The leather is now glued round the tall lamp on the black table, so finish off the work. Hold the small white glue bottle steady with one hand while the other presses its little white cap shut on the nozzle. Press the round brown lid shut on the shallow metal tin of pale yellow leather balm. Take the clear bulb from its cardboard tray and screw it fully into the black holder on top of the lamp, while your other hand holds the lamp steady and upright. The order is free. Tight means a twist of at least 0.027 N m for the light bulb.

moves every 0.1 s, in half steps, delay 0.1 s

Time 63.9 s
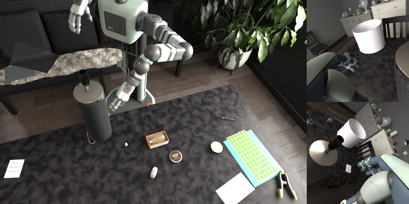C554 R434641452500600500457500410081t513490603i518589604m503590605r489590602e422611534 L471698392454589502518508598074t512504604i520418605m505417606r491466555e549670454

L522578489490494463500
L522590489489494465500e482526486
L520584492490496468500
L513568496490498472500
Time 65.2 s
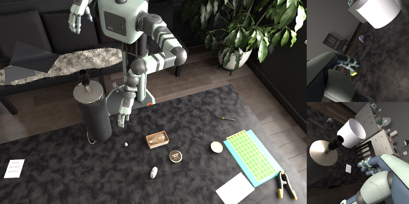C554 R434641452500600500457500410081t513490603i518589604m503590605r489590602e422611534 L479725387497599486517514598074t512504604i520418605m505417606r491466555e543675450

L500504500
L500506500
hold
hold
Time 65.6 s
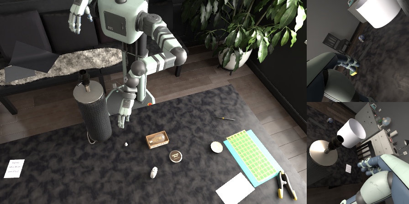C554 R434641452500600500457500410081t513490603i518589604m503590605r489590602e422611534 L480727386497599486517514598074t512504604i520418605m505417606r491466555e543676450

L498496504
hold
R498502504 L498500504
R498510504e503514495 L498508504e498514499
R498520504e505524496 L498518504e498524499
R498528504e505534496 L499528502e498532499
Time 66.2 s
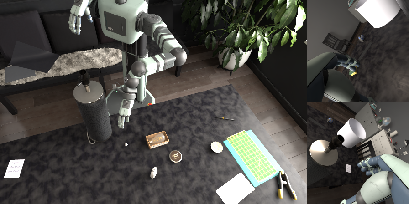C554 R434643452500600500457500410081t513490603i518589604m503590605r489590602e422612534 L479728387497599486517514598074t512504604i520418605m505417606r491466555e543676450

R500536504e502538496 L499534502e498538499
R500548504e497542496 L501544503e500544500
R497552505e493544496 L500550504e500546500
R497548505e496546495 L500548504e500546500
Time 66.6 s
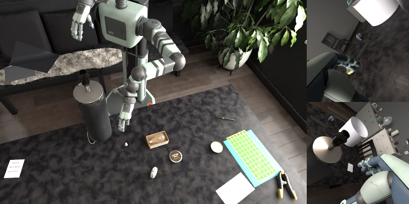C554 R434653452500600500457500410081t513490603i518589604m503590605r489590602e421621534 L480738387497599486517514598074t512504604i520418605m505417606r491466555e543687450

R498544504e502546496 L498542504e498546499
R498540504e505544496 L499538502e498544499
R500540504e502544496 L499540502e498544499
R500542504e500544496 L498542504e498544499
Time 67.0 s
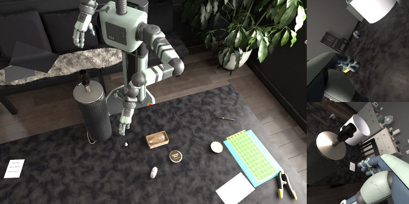C554 R434662452500600500457500410081t513490603i518589604m503590605r489590602e420630534 L480748386497599486517514598074t512504604i520418605m505417606r491466555e543696450

R498542504e502544496 L498540504e498542499
R498542504e502544496 L498540504e498542499
R498540504e502544496 L499538502e498542499
R497538505e504544497 L501538503e498542499
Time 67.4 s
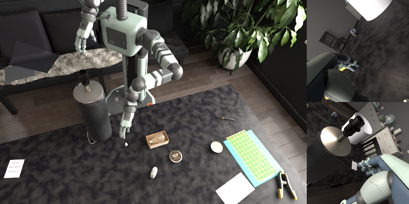C554 R434672452500600500457500410081t513490603i518589604m503590605r489590602e420639534 L479757386497599486517514598074t512504604i520418605m505417606r491466555e543705450

R498540504e504546497 L500540504e498544499
R500542504e502546496 L500540504e498544499
R500544504e500546496 L499542502e498546499
R498544504e500544496 L499542502e498544499
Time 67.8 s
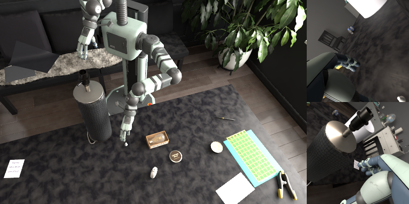C554 R434680452500600500457500410081t513490603i518589604m503590605r489590602e420648534 L480766387497599486517514598074t512504604i520418605m505417606r491466555e543714450

R498542504e502544496 L498540504e498544499
R498540504e504544497 L498538504e498542499
R498540504e502544496 L499540502e498544499
R498540504e502544496 L499540502e498542499
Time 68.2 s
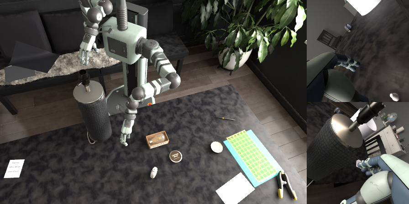C554 R434688452500600500457500410081t513490603i518589604m503590605r489590602e420655534 L479773387497599486517514598074t512504604i520418605m505417606r491466555e543721450

R498542504e502544496 L499540502e498542499
R498540504e504544497 L498538504e498542499
R500538504e506544496 L500536504e498542499
R500530504e511546497 L501530503e498540499
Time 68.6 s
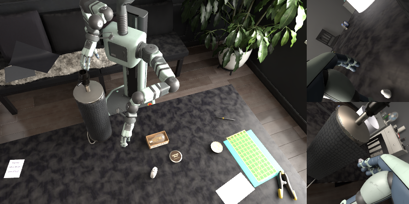C554 R434697452500600500457500410081t513490603i518589604m503590605r489590602e420664534 L479782387497599486517514598074t512504604i520418605m505417606r491466555e543729450

R500522504e512538495 L501520503e498532499
R498512504e507522495 L499510502
hold
hold
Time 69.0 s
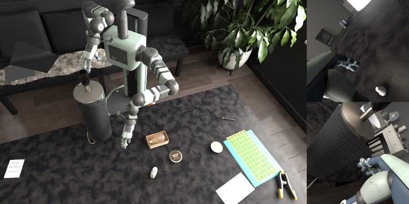C554 R434701452500600500457500410081t513490603i518589604m503590605r489590602e422671534 L480786386497599486517514598074t512504604i520418605m505417606r491466555e543736450

hold
hold
L501506503t501498500i500501500m500501500
L500510504t501495500i500505500m500504500
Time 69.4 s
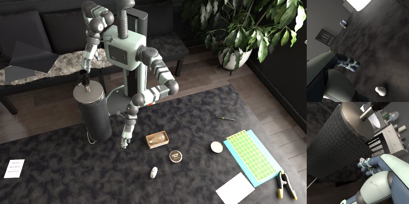C554 R434701452500600500457500410081t513490603i518589604m503590605r489590602e422671534 L480787387497599486517514598073t512504604i520418605m505418606r491466555e543736450

L500512504t500492500i500508500m500508500
L500514504t500490500i500510500m500510500
L501516503t500489500i500510500m500511500
L499518502t500489500i500510500m500511500
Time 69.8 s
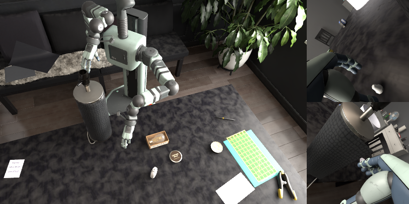C554 R434701452500600500457500410081t513490603i518589604m503590605r489590602e422671534 L480790387497599486517514598055t513495605i520428605m505427606r491466555e543737451

L499518502t500489500i500511500m500511500
L500518504t500490500i500511500m500511500
L500516504t500492500i500505500m500506500
L500516504t500497500i500504500m500504500
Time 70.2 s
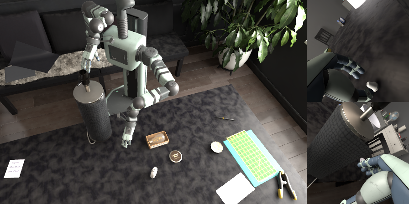C554 R434701452500600500457500410081t513490603i518589604m503590605r489590602e422671534 L480794387497599486517514598027t513481605i520441606m505441606r491466555e543739451

L499514502t500500499
L499512502t501492498i499507499m500506498r500500499
L499510502t500499500i500501500m500501500r500500501
L499508502t500497499i500502499m500502499r501500500
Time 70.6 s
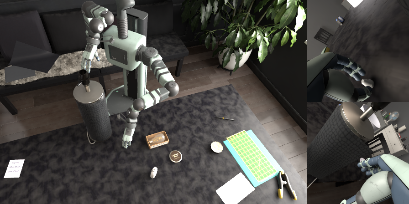C554 R434701452500600500457500410081t513490603i518589604m503590605r489590602e422671534 L480797387497599486517514598018t513476604i519446605m505445605r491466555e544740451

L499506502t499502501i500497500m500498500r500500501
L500506504i500498500
hold
L499500502
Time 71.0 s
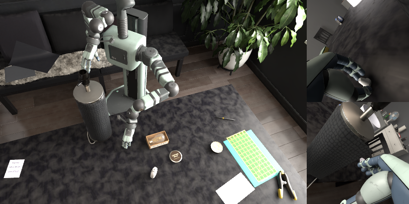C554 R434701452500600500457500410081t513490603i518589604m503590605r489590602e422671534 L480798387497599486517514598021t513477604i520444605m505444605r491466556e544740451

Lt500501500
hold
Lt500498500i500501500m500501500
L499498502t500495500i500504500m500504500
L499494502
Lt500496500i500504500m500504500
Lt500496500i500504500m500504500
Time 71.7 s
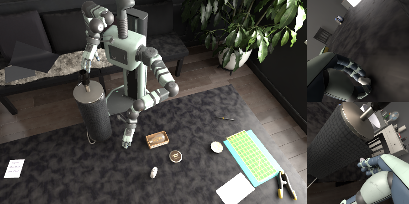C554 R434701452500600500457500410081t513490603i518589604m503590605r489590602e422671534 L480798387497599486517514598015t513474604i520447605m505447605r491466556e544740451

R500500504 Lt500496500i500504500m500504500
Lt500496500i500505500m500504500
Lt500501500i500499500m500502500
L501494503t501494498i500502499m500501499r500500499
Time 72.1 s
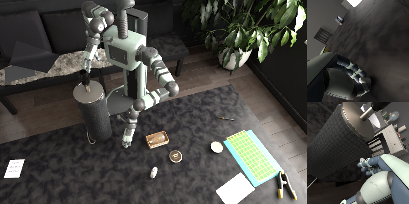C554 R434701452500600500457500410081t513490603i518589604m503590605r489590602e422671534 L480798387497599486517514598009t512472605i520450606m505451605r491466556e544740451

L501474503t501488496i499505498m500503498r500500497
L502450501501500503500t501487496i499506498m500504498
L510430489504500509500t501491497i499505498r500500498
L523424476511500514500r500500498e512480508
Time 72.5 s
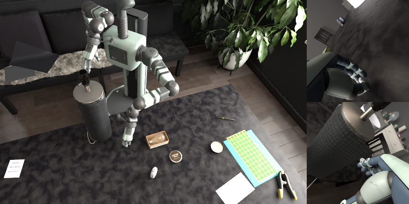C554 R434701452500600500457500410081t513490603i518589604m503590605r489590602e422671534 L480793387496599486517514598007t513470604i520450605m505450605r491466553e544738451

L539436464517500524500r500500498
L548456455520500531500r500500498
R499498502 L551466449519500532500
L552472450517500533500r500500498
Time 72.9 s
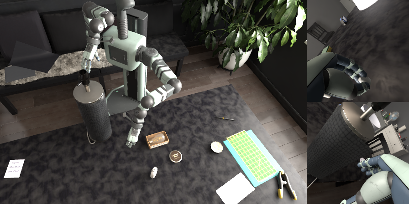C554 R434701452500600500457500410081t513490603i518589604m503590605r489590602e423672534 L487780380480598497515506599007t513470604i520450605m505451605r491466551e547735453

L551474452514496534500
L552474450511492535500
L556470448507488535500r500499498
L561468446501484530500
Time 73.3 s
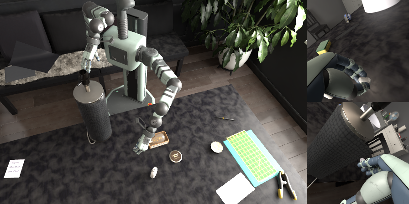C554 R434701452500600500457500410081t513490603i518589604m503590605r489590602e422672534 L498774368454588507511497599007t513470604i520450605m505451605r491466549e545733452

L561466442495480513500
L559470442492478494500
L542474452489482477500t501489496i499506498m500505497r500499499
L533480463490486468500t501488496i499507498m500506497
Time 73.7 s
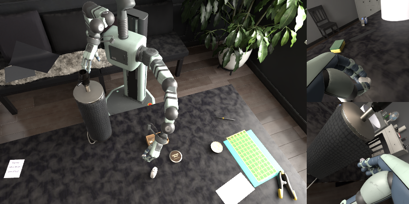C554 R435701452500600500457500410081t513490603i518589604m503590605r489590602e422672534 L509769356447585499499500600007t513470604i520450605m505451605r491465548e537729449

L526484471492490462500t502487496
L522486475493492461500i498507498
L516490477492492462500
L517500480492492462500
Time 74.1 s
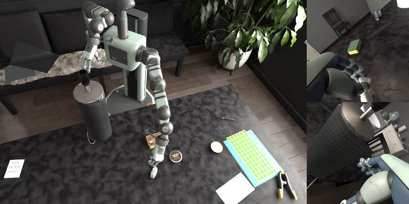C554 R434701452500600500457500410081t513490603i518589604m503590605r489590602e422672534 L516765348470595491493507599006t513470604i520450605m505451605r491464547e521725445

L515506483495494466500
L511512488498496470500
L508518493498496479500
L505520498497498485500e495510497
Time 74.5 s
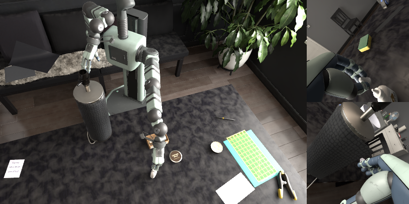C554 R434701452500600500457500410081t513490603i518589604m503590605r489590602e423672534 L520767343496599487491513599007t513469604i520450605m505451605r491464547e513729444

L504514502e501504498
Le501504498
hold
L499498506
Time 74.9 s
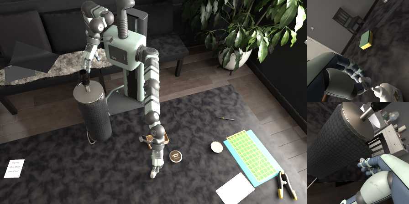C554 R434701452500600500457500410081t513490603i518589604m503590605r489590602e422671534 L521770342501599486491514599007t513469604i520450605m505451605r491464547e514729444

hold
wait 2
L500498509
hold
hold
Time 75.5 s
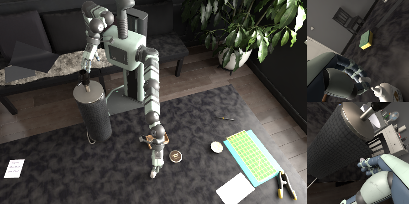C554 R434701452500600500457500410081t513490603i518589604m503590605r489590602e422671534 L521770342501599486491514599007t513469604i520450605m505451605r491464547e514729444

hold
L505510512500498500500e523488503
L507514517
L503510515500500500500
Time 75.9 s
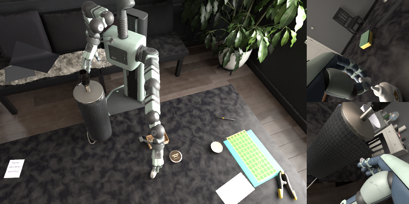C554 R434701452500600500457500410081t513490603i518589604m503590605r489590602e422671534 L522771343501599486491514599007t513469604i520450605m505451605r491464547e516727445

L499510511
L496512507
L498512504
L500512504
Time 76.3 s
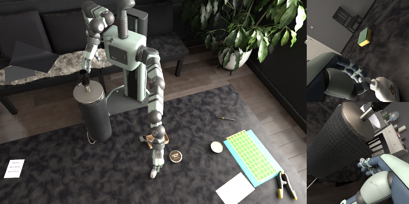C554 R434701452500600500457500410081t513490603i518589604m503590605r489590602e422671534 L522774344501599486491514599007t513469604i520450605m505451605r491464547e521725445

L500512504
hold
hold
hold
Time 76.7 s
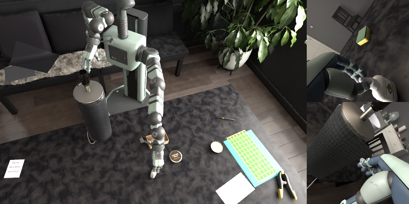C554 R434701452500600500457500410081t513490603i518589604m503590605r489590602e422671534 L522776344501599486491514599007t513469604i520450605m505451605r491464547e521726445

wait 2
Lt500494498i499504499m500503499
Lt499500500i500501500m500501500
Lt500501500i500499500m500499500
hold
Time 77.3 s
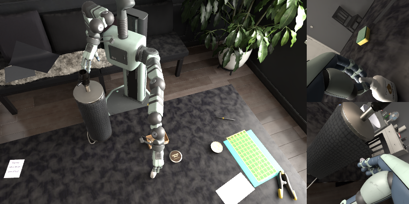C554 R434701452500600500457500410081t513490603i518589604m503590605r489590602e422671534 L522776344501599486491514599009t512471605i520449606m505450605r491464547e521726445

Lt501500500i500499500m500499500
Lt500501500i500499500m500498500
Lt500505500i500495500m500494500
Lt500509500i499490500m500490500r500501504
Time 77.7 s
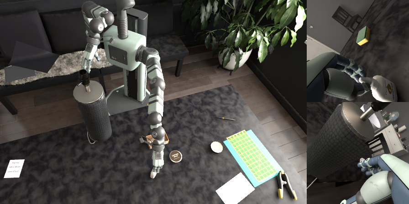C554 R434701452500600500457500410081t513490603i518589604m503590605r489590602e422671534 L522776344501599486491514599011t513472605i520448606m505449605r491464547e521726445

Lt500511500i500489500m500489500
Lt500512500i500490500m500489500r500500505
Lt500512500i500490500m500490500r500501505
Lt500509500m500493500
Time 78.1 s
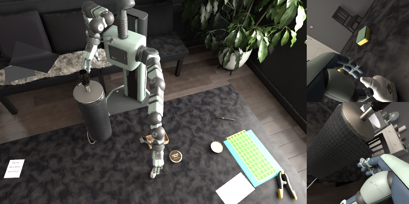C554 R434701452500600500457500410081t513490603i518589604m503590605r489590602e422671534 L522776344501599486491514599034t513483605i520436606m505436605r491465551e521726445

Lr500501503
hold
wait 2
L499496506
hold
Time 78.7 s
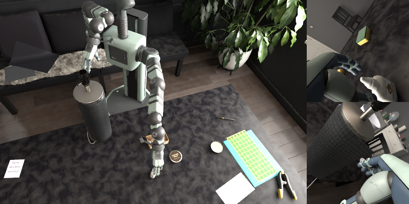C554 R434701452500600500457500410081t513490603i518589604m503590605r489590602e422671534 L522776344501599486491514599049t513492605i520430606m505430605r491466555e521726445

hold
L498496504
L498482504
L499462506
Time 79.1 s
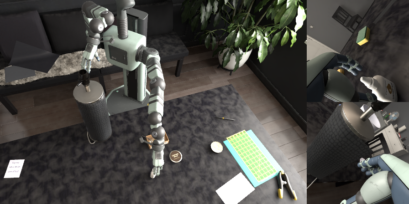C554 R434701452500600500457500410081t513490603i518589604m503590605r489590602e422671534 L522776344501599486491514599049t513492605i520430606m505429605r491466555e521726445

L502448510497496505500
L504444513493488514500
L508458515489480521500
L510478516487476525500
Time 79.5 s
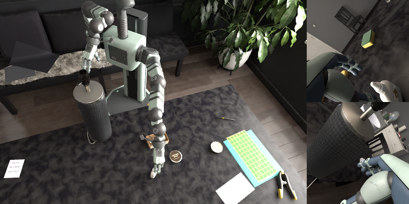C554 R434701452500600500457500410081t513490603i518589604m503590605r489590602e422671534 L522767345497599484486516598049t513492605i520430606m505429605r491466556e524721447

L510494516488476528500
L508500515488476528500
L506504514486476527500
L506508514486476527500
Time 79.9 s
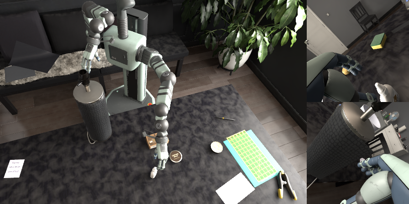C554 R435701452500600500457500410081t513490603i518589604m503590605r489590602e422671534 L524765347481594472464520591050t513492605i520430606m505429605r491466555e540719452

L510510516485474528500
L509512518486474527500
L509514518486476527500
L508518520486476527500
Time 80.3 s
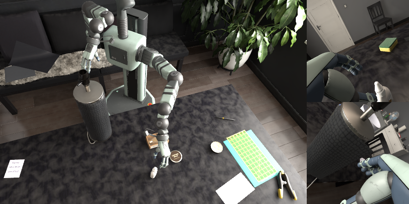C554 R434701452500600500457500410081t513490603i518589604m503590605r489590602e422671534 L525767350470585458444520580050t513492605i520430606m505429605r491466556e550723456

L509524522485476526500
L510532528483476525500
L510536530483476525500
L508532529483476525500
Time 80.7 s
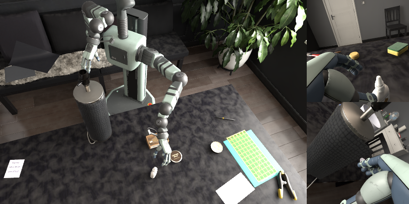C554 R434701452500600500457500410081t513490603i518589604m503590605r489590602e422671534 L527773354463573442427516567050t513492605i520430606m505429605r491466556e557729460

L504526522482476527500
L503520517482478527500
L502516514485480526500
L500510513486482522500
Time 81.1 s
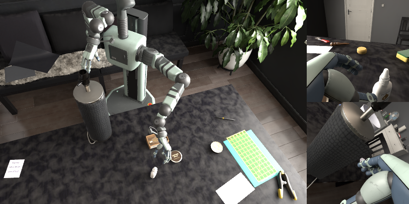C554 R434701452500600500457500410081t513490603i518589604m503590605r489590602e422671534 L528778357462558428415508552050t513492605i520430606m505429605r491466556e560733462

L500506509488486519500
L501504507493490514500
L500500504495494509500
L500498504
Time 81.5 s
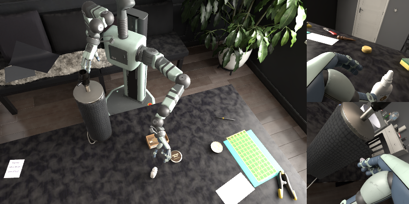C554 R434701452500600500457500410081t513490603i518589604m503590605r489590602e422671534 L529780358463548420410501543050t513492605i520430606m505429605r491466556e561735462

hold
L499498502500500500500
hold
hold
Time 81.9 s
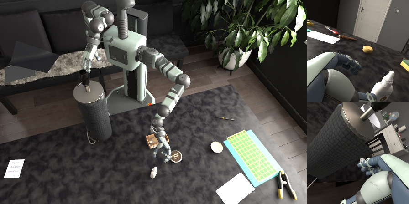C554 R434701452500600500457500410081t513490603i518589604m503590605r489590602e422671534 L529780358463547420409500542050t513492605i520430606m505429605r491466556e561735462

hold
hold
L498496499
hold
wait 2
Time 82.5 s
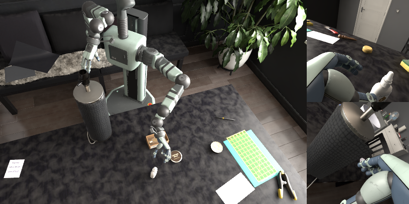C554 R434701452500600500457500410081t513490603i518589604m503590605r489590602e422671534 L529780358463547420409500542050t513492605i520430606m505429605r491466556e560735462

L491514486t500496500i500503500m500503500
L481532470t500493500i500502500
L472542454t502474495i499512499m500512498r500500498
L472542450t500499500i500501500m500502500r501500500
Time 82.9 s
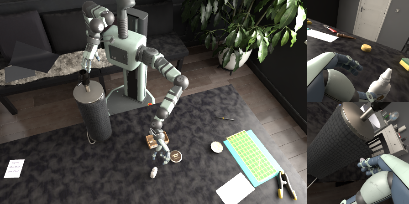C554 R435701453500600500457500410081t513490603i518589604m503590605r489590602e422671534 L527783355463547420409500542044t513489605i520431606m505432605r491466556e556735459

L477532457i500499500
L484520469r500500501
L491508486
L496500498t500502500
